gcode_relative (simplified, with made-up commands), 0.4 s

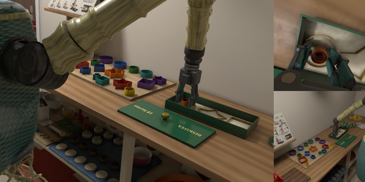R 621 -527 36, 0 0 -100, -18 -98 0, 51. Base. Camera -545 -835 533, 84 40 -37, 46 -88 9

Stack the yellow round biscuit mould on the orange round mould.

G91 G1 X-0.6 Y0.6 Z23.1
